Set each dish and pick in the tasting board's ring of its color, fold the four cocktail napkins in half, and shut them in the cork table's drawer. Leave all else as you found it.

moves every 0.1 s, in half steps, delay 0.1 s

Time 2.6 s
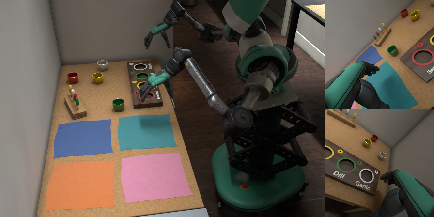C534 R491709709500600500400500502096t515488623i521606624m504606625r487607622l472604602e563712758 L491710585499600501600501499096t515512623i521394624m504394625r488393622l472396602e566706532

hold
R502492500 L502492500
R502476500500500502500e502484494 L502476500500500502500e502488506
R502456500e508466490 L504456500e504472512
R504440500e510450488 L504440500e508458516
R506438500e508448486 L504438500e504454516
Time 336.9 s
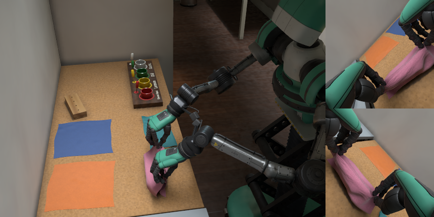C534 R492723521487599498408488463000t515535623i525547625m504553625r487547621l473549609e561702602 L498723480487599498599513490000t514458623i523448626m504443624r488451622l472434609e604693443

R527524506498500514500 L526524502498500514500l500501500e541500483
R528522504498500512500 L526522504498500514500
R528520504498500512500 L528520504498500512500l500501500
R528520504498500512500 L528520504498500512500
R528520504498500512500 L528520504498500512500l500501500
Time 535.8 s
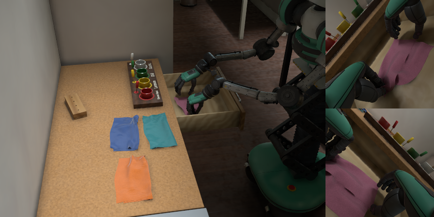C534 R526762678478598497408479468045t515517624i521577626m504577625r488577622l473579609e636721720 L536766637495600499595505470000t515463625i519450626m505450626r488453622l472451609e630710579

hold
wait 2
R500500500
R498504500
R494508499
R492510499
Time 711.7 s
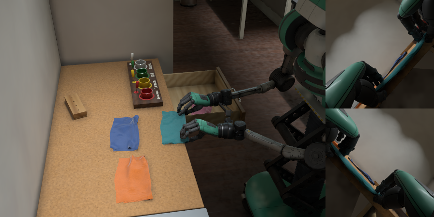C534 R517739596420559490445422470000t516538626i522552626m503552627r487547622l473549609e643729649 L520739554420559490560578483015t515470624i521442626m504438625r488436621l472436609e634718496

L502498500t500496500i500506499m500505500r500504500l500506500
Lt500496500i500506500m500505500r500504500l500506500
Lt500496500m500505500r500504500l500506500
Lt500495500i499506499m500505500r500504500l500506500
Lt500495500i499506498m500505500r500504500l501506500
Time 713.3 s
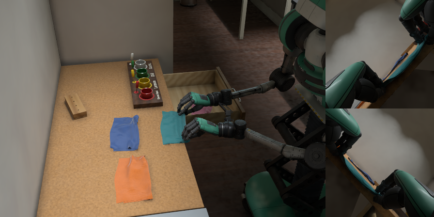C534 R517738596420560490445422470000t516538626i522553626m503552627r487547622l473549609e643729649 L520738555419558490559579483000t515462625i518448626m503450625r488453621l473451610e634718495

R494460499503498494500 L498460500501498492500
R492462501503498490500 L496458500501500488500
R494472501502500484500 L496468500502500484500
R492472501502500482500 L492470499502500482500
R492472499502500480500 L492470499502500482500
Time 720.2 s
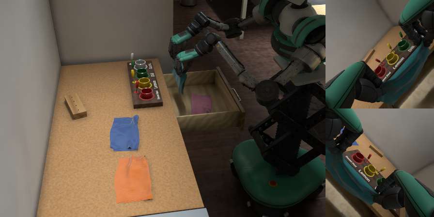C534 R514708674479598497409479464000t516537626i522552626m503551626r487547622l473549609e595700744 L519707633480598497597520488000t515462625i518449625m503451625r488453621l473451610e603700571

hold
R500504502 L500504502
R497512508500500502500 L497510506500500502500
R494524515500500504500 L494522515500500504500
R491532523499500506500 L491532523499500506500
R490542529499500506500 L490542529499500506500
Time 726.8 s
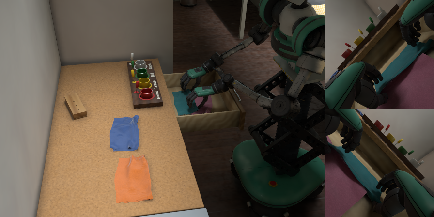C534 R531765690463593495414464465031t515524624i521570625m504570625r487570622l472572609e636714754 L537763649464593495593536487031t515477624i521430625m504430625r488430621l472427609e626721577

R508496501501500494500 L508496501501500494500
R514496502501500492500 L514496502501500492500
R516492502501500490500 L518494502501500490500
R518486502501500490500 L520486502501500490500
R516480502501500488500 L516478502501500488500
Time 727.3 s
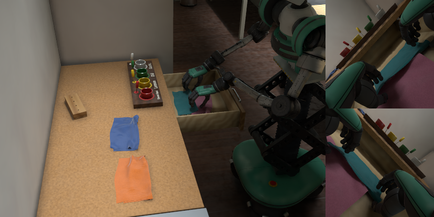C534 R535763691469595496411470465031t515524624i521570625m504570625r487570622l472572610e635712756 L541762650470595496595530487031t515477624i521430625m504430625r488430621l472427609e626721577

R512474501501500488500 L510474501501500488500
R504468500501500488500 L504468500501500488500
R500464500501500490500 L502464502501500490500
R498462500501500490500 L500460502501500490500e480488500
R500462502501500490500 L500462500501500490500
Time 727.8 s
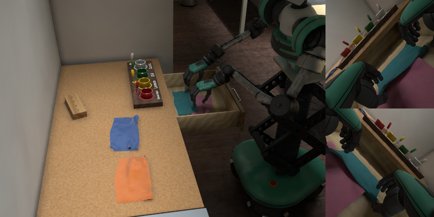C534 R537756691478598497409479464031t515524624i521570625m504570625r487570622l472572610e631707760 L543755650479598497597521488031t515477624i521430625m504430625r488430621l472427609e625720576

R500462500501500490500 L498462500501500490500
R500468500501500492500 L500468500501500492500
R500474500501498494500 L500472500501500494500
R500482500500500496500 L500482500500500496500
R500488500 L500488500
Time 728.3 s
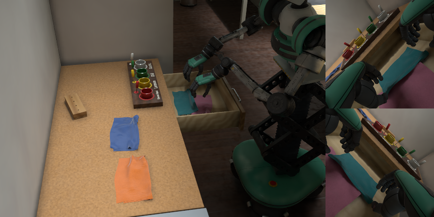C534 R537748691485599498408485464031t515524624i521570625m504570625r487570622l472572610e627704762 L543747650485599498598514488031t515477624i521430625m504430625r488430621l472427609e621718576

R500494500500500498500 L500494500500500498500
hold
hold
hold
hold
R498488496t500497500i500503500m500503500r500503500l500503500 L498488496t500503500i500497500m500496500r500496500l500497500
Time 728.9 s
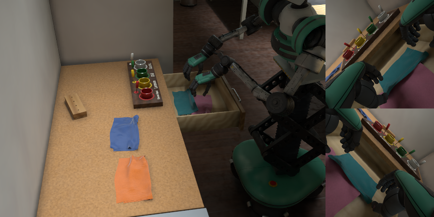C534 R537747691486599498408486464031t515524624i521570625m504570625r487570622l472572610e626703762 L543746650487599498598513488031t515477624i521430625m504430625r488430621l472427609e620717577

R495474491498500500500t500491500i500508500m500509500r500509500l500509500 L495476491t500509500i500491500m500491500r500491500l500492500
R490450483i500509500l500509500 L490452481502500500500m500491500r500491500
R485434474496500500500i500506500 L485436472504500500500l500494500
R478422465496500500500t500497500 L476426463504500500500e479476475
R473424458496500500500 L469428458504502500500
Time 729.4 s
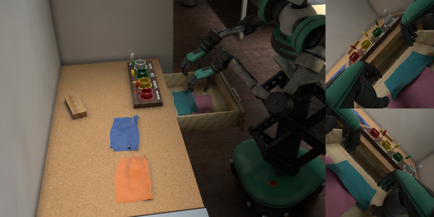C534 R535737687486599496408486464048t515515624i521579625m504579625r487579622l472581610e622703761 L541736646486599500598514488049t515485624i521421625m504421625r488421621l472419609e619716575

R463432453498500498500 L460434451502502498500
R454440448500500496500 L454444446500500496500
R448448443 L448452445
R449456441500500498500 L448460445500500496500
R456464450500500498500 L455466452
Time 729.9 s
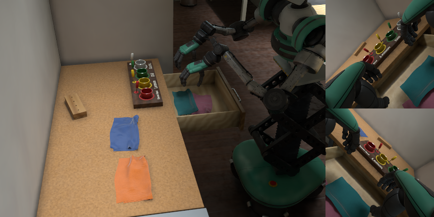C534 R525722675489599496407488464049t515514624i521579625m504579625r487579622l472582610e606706749 L530721633488599501599512488050t515486624i521421625m504421625r488420621l472418609e612709569

R465470459 L464472461
R475480473 L475480473
R484488484500500500500 L484488484
L493494493
R498496498
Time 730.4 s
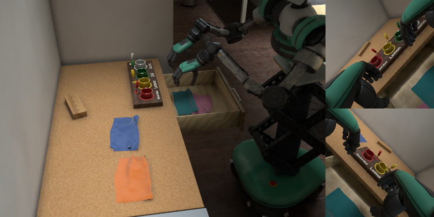C534 R517716667490599496407489464049t515514624i521579625m504579625r487579622l472582610e595705738 L523716626489599501599511488050t515486624i521421625m504421625r488420621l472418609e609704567

hold
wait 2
L502500500500500498500
L502502500
hold
hold
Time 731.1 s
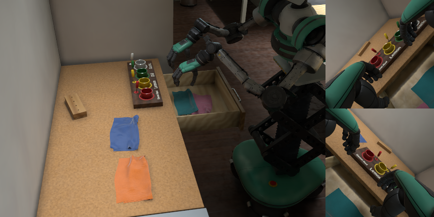C534 R517716667490599496407489464049t515514624i521579625m504579625r487579622l472582610e595705737 L523716625490599502599510488050t515486624i521421625m504421625r488420621l472418609e609704567

hold
B500501500
B502506500
B505516500
B509528500
L499502494500500500500 B512540500
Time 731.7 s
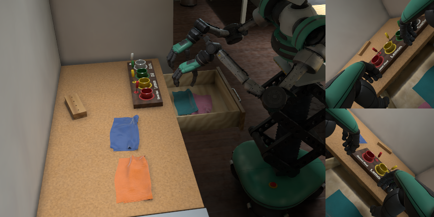C534 R517716664490599495407489464049t515514624i521579625m504579625r487579622l472582610e594705735 L522716623490599501599510488050t515486624i521421625m504421625r488420621l472418609e609704565

B515550500
B518557500
B520563499
B521566499
L498500498 B521568499
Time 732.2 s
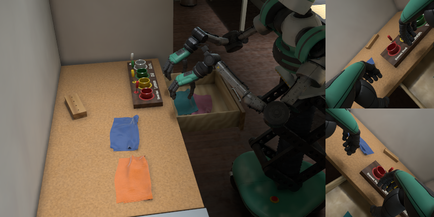C534 R512716635490599496407489464049t515514624i521579625m504579625r487579622l472582610e590705709 L517717594490599501599510488050t515486624i521421625m504421625r488420621l472418609e604704539

B521566500
B519563500
B518557500
R502500504 B515550500
R502500504500500500500 B513540500
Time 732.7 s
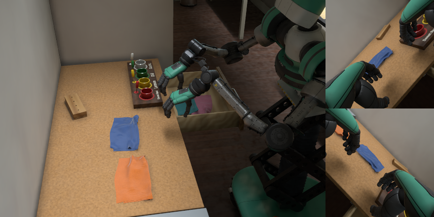C534 R506716602490599496407489464049t515514624i521579625m504579625r487579622l472582610e584705676 L511717561490599501599510487050t515486624i521421625m504421625r488420621l472418609e598704506

B509529500
B506517500
hold
hold
hold
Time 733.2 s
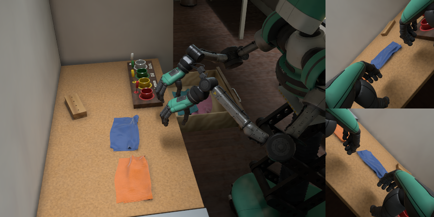C534 R504716591490599496407489464049t515514624i521579625m504579625r487579622l472582610e581705662 L509717550490599501599510487050t515486624i521421625m504421625r488420621l472418609e595704492

hold
hold
R493502495 L493502495
R482504496 L482504496
R464510494500500498500 L464508496500500498500
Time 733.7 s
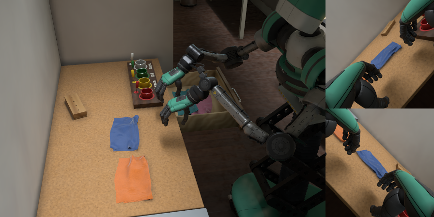C534 R503716591490599496407489464049t515514624i521579625m504579625r487579622l472582610e581705662 L508717550490599501599510488050t515486624i521421625m504421625r488420621l472418609e595704493

R449514492 L449514490
R439516489502500496500 L439516487500500498500
R437518486 L437518486500500496500
R437518486502500498500 L437516486
R437518486500500498500 L437516486500498498500
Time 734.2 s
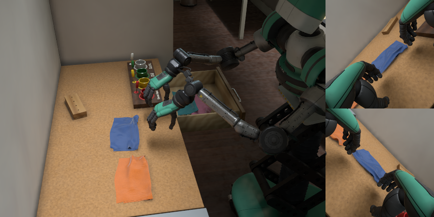C534 R488721589493600497407493464049t515514624i521579625m504579625r487579622l472582610e574702653 L493721548493600501599507487050t515486624i521421625m504421625r488420621l472418609e588700498

R437516488500500498500 L437516486
R437518486502500498500 L437516486500500498500
R437518486502500498500 L437516486500500498500
R439516487 L439516487498500498500
R447512490500500500500 L449514490
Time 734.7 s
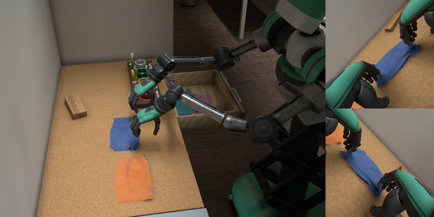C534 R474725586496600498407496464049t515514624i521579625m504579625r487579622l472582610e568696643 L479725544496600501599504488050t515486624i521421625m504421625r488420621l472418609e582695505

R459510493500500500500 L459510491500500500500
R472506497 L473506493
R482504498 L482502496500498500500
L492500499
hold
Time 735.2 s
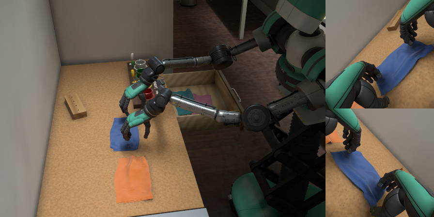C534 R466727584497600498407496464049t515514624i521579625m504579625r487579622l472582610e563690635 L471728543497600501599503488050t515486624i521421625m504421625r488420621l472418609e577688511

hold
hold
L500500500
hold
R500500502
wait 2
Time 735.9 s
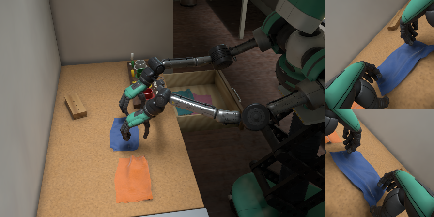C534 R466728584496600498407496464049t515514624i521579625m504579625r487579622l472582610e563690635 L471728543497600500599503488050t515486624i521421625m504421625r488420621l472418609e576687512

hold
R500502500t500505500i500495500m500495500r500496500l500496500 L500502500t500494500i500505500m500505500r500505500l500505500
R500506500t500506500i500497500m500499500l500495500 L498506500
R498512500t500503500i500498500m500498500r500498500l500500499 L494512501r500505500l500505500
R496516498502500498500t500503500i500498500m500499500r500498500l500498500 L492516501t500497500i500501500m500501500
R496520498t501510498i500494499m500496499l500499500 L492518503t501491499i500504500m500502500
R497520496t500501500i500498500m500499500 L492520501t500498500i500501500m500501500
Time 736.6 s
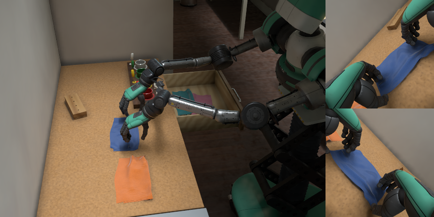C534 R465730584497600499407497464042t515519624i521576626m504577625r487576622l472579609e563690634 L470730543497600500599503488039t515480624i521426625m504426625r488426621l472424609e576687513

R498522498t500498500m500499500 L494522499t500492499i500504500m500503500
R498520500 L496522500t499505500i500499500m500500501
R500520502i500501500 L498520500
R500516500i500501500 L500514502m500499500
R500510498 L500510500
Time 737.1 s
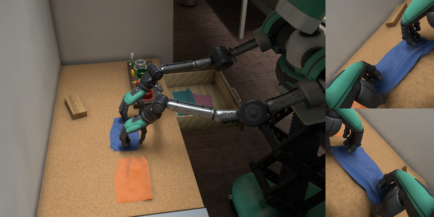C534 R464735584497600499407497464039t515520624i521574625m504574625r487575622l472577609e563691632 L468735543497600500599503488035t515477624i521428625m504427626r488426621l472424609e575686516

L502506500
R502502500
hold
L500500500
hold
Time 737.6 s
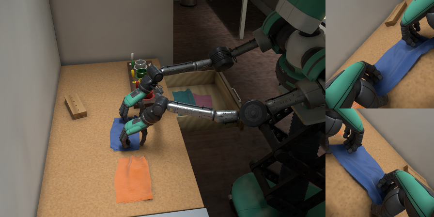C534 R465737584497600499407497464040t515519624i521574625m504574625r487575622l472577609e564691632 L468737543497600500599503488038t514480624i521427625m504427625r488426621l472424609e575687517

hold
R500498500
R500500500 L500500500
R500504500 L500504500
R500508500 L500508500
R500510500 L500508500
L500510500
Rt500500501 Lt501500501
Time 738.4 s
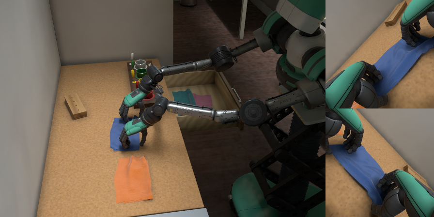C534 R465737584497600499407497464040t515519624i521574625m504574625r487575622l472577609e564691631 L468737543496600500599504488038t514480624i521427625m504427625r488426621l472424609e575686517

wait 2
L500510500
hold
Rt500505500i500495500m500495500r500495500l500496500 Lt501495500i500504500m500505500r500505500l500505500
L498510500
R498512500t500506500i500495500r500495500l500496500 L496510500t501495500m500505500l500505500
R496512500t501506500i500495500m500495500r500495500l500495500 Lt501494500i500504500m500505500r500505500l500505500
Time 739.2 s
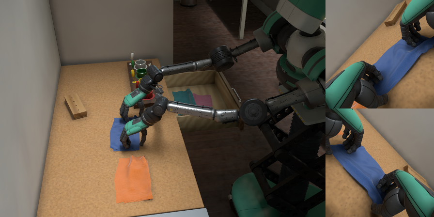C534 R465737584497600499407497464035t514520625i521571626m504571625r487571622l473574609e563691631 L468737543497600500599503488034t514479625i521430625m504430625r488429621l472428609e575686517

Rt501507499i500495500r500495500l500495500 L494510499i500504500m500505500l500505500
R494512499t501508499i500494500m500496500r500495500l500495500 L494510499t501493499m500505500r500505500l500505500
Rt501509499i500494500m500495500r500495500l500495500 Lt501491499i500504500m500505500r500505500l500505500
Ri500494500r500495500l500495500 L494510499i500504500m500505500r500505500l500505500
R494512499i500494499m500495500r500495500l500495500 L492510499i500504500m500505500r500505500l501505500
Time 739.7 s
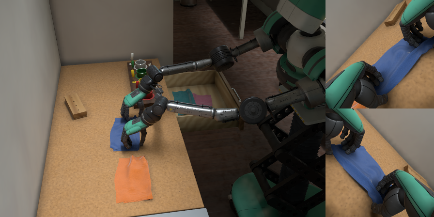C534 R465737583498600499407497464028t514521625i521563626m504565625r487564622l473567609e563690630 L468737543497600500599503488027t514478625i521435625m504437625r488436621l472435609e575685518

Rt501508499i500494499m500495500r500495500l500494500 Lt501491499i500504500m500505500r500505500l501505500
R494510499t501508499i500495500m500495500r500495500l500494500 L494510499i500504500m500505500r500505500l500505500
Rm500495500r500494500l500494500 L494510499t501491499i500504500m500505500r500505500l500505500
R494510499t500508499i500496500m500495500r500494500l500494500 L494510501i500504500m500505500r500505500l500505500
Rt500508500i500495500m500495500r500494500l500494500 Lt500492499i500504500m500505499r500505500l500505500
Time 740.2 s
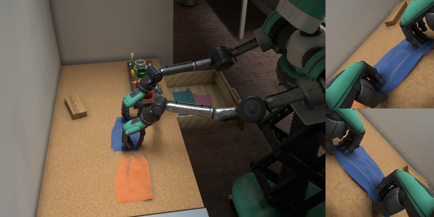C534 R464737583498600499407497464016t515526625i521555625m504557625r487556622l473559609e563690630 L467737543497600500599503488016t515474625i521441625m504444626r488444622l472443609e574684519

R494512499i500495500m500495500r500494500l500494500 L496510500t500491499i500504500m500505499r500505500l500505500
Rt500510499i500495499m500495500r500494500l500494500 L496510500t501491499i500505500m500505500r500505500l500505500
R496512500t500513499i500495499m500495500 Lt501491499i500505500m500505500r500505500
Ri500496499m500495500 Lt501491499i500505500
R496512502t501514499 Lt500492499i500505499
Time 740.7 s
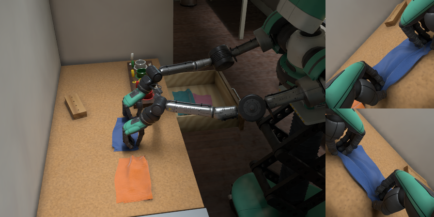C534 R464737583497600499407497464008t514527626i521549625m504550625r487547622l472550610e563689629 L467737543496600500599504488004t515468625i521447625m504451626r488451622l472450609e574683520

R496512502t501512498i499500500m500499500 L498512498t500493500i500505499m500502500
Rt501519495i499496498m500497498 Lt500495499i500503499m500501499
Rt502526492i499492497m501495498 Lt501489496i499506498m500503498
Rt503529490i499489495m501494497 Lt501480493i498510496m501506497
Lt502475491i498513495m501507497
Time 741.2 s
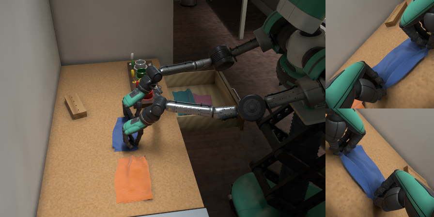C534 R464737583497600499407497464000t514534626i521546624m504546625r487547622l473549610e563689629 L467737543496600500599504488000t515465625i522450625m504452625r488453622l472451609e574683520

Rt503527490
Ri496491496
hold
hold
R496506500 L496508498
R496502500 L496504498500500500500
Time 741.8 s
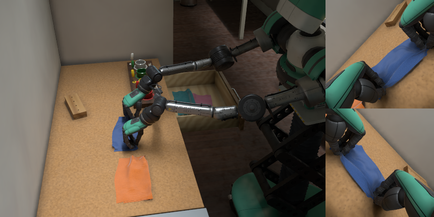C534 R464737583497600499407497464000t514536626i523546624m504546625r487547622l473549610e563689629 L467737543496600500599504488000t515464625i521451625m504453625r488453622l472451609e574683520

R496494502498502502500 L498496498
R498484502 L500484496
R500472502 L502470498502500502500
R502460502500500502500 L504460498
R506454501500500504500 L508456499500500502500
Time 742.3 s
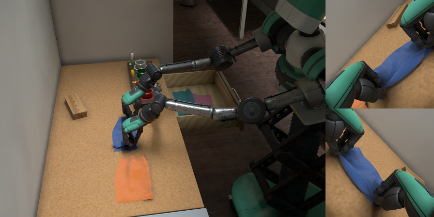C534 R463733583496600498407496465000t514536625i523546624m504547625r487547622l473549610e563690631 L466733543496600501599504488000t515463625i521450625m504453625r488453622l472451609e574684518

R506454501 L508452499500502502500
R508454501500500502500 L510452499500500504500
R510452501500500502500 L512450499500500504500
R512452501500500504500 L514452500498500504500
R512452501 L514452500
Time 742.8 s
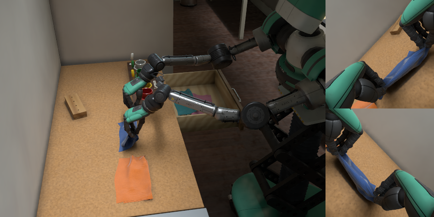C534 R465721583493600498407493465000t514536625i523546624m504547625r487547622l473549610e563689634 L469721543493600500599507488000t515463625i521450625m504453625r488453622l472451609e576686512

R516454502502500502500 L518454500498500502500
R522458501502500502500 L524456501
R530464502i496490495 L532464502
R538472505 L538472501
R542480505500500498500 L544480503
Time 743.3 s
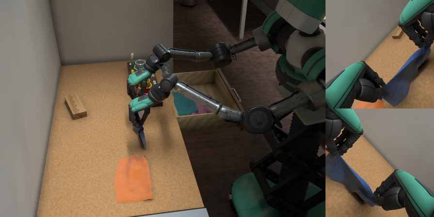C534 R470711584491600499407491465000t514537625i519548625m504547625r487547622l473549610e563690638 L475711543491600499599509488000t515463625i521450626m504453625r488453622l472451609e577687508

R544486505 L546486503500500498500
R542490503 L542490505
R536492502500498498500 L536492502
R530494502 L530494502
R522494501500500498500 L524494501500502498500
